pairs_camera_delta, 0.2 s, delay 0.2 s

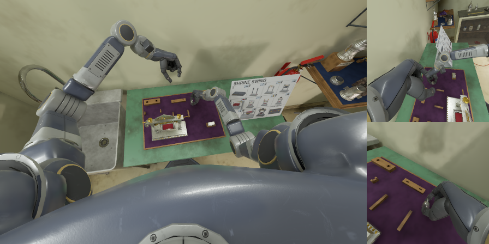R 62 -142 867, -36 51 78, -33 -85 41, 7, tips 15 30 124, 15 60 126, 7 45 63, -10 42 56, -22 42 51. L -41 -206 558, 26 65 71, -78 58 -24, 20, tips 15 -23 125, 15 -71 125, 6 -43 74, -10 -40 66, -22 -39 59. Base. Head -9 67. Camera 824, 0 -38 -92

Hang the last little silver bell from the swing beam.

R: position x=+1 y=+38 z=-88 rotation rx=-2.1 ry=+7.5 rz=+7.1 grip=-7 thumb thumb_x=+2 thumb_y=+9 thumb_z=-2 index index_x=+2 index_y=-10 index_z=-3 middle middle_x=+0 middle_y=+0 middle_z=+0 ring ring_x=+0 ring_y=+0 ring_z=+0 little little_x=+1 little_y=-1 little_z=+1 | L: position x=-1 y=+0 z=+0 grip=+1 thumb thumb_x=+0 thumb_y=+0 thumb_z=+0 index index_x=+0 index_y=+0 index_z=+0 middle middle_x=+0 middle_y=+0 middle_z=+0 ring ring_x=+0 ring_y=+0 ring_z=+0 little little_x=+0 little_y=+0 little_z=+0 | base forward=+0 left=+0 turn_left=+0.0 | head pan=+0.0 tilt=-0.1
